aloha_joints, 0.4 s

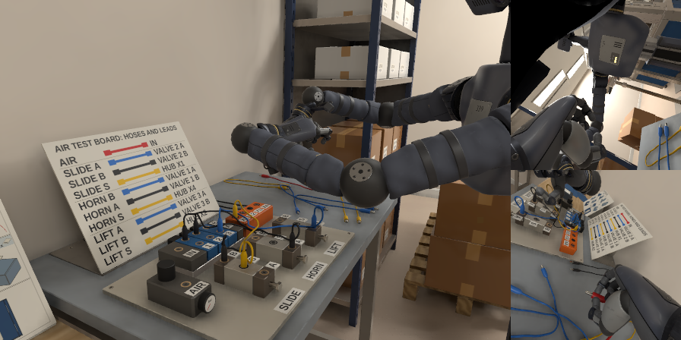R joints 60 59 -51 98 85 -64 -13, 576 -260 979, 5 5 -100, 72 69 7, 0, tips 17 38 106, 18 59 108, 7 45 63, -10 43 56, -22 42 51. L joints 64 3 -46 52 136 -109 -112, 470 -64 1054, -42 -75 -52, 77 2 -64, 12, tips 17 -28 106, 17 -67 108, 6 -43 74, -10 -40 66, -22 -39 60. Torso joints 676. Base. Camera 448 938 1251, 18 -95 -25, -98 -19 0
[1.124, 0.056, -0.809, 0.904, 2.368, -1.910, -1.956, 0.13, 0.017, -0.028, 0.106, 0.017, -0.067, 0.108, 0.006, -0.043, 0.074, -0.010, -0.040, 0.066, -0.022, -0.039, 0.060, 1.050, 1.024, -0.896, 1.707, 1.489, -1.116, -0.221, 0.00, 0.017, 0.038, 0.106, 0.018, 0.059, 0.108, 0.007, 0.045, 0.063, -0.010, 0.043, 0.056, -0.022, 0.042, 0.051, 0.676, 0.000, 0.000, 0.000]

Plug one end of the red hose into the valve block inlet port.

[1.122, 0.058, -0.808, 0.912, 2.368, -1.907, -1.953, 0.13, 0.017, -0.028, 0.106, 0.017, -0.067, 0.108, 0.006, -0.043, 0.074, -0.010, -0.040, 0.066, -0.021, -0.039, 0.060, 1.036, 1.029, -0.879, 1.710, 1.545, -1.110, -0.293, 0.00, 0.020, 0.057, 0.093, 0.022, 0.039, 0.095, 0.007, 0.044, 0.063, -0.010, 0.043, 0.055, -0.021, 0.041, 0.051, 0.676, 0.000, 0.000, 0.000]
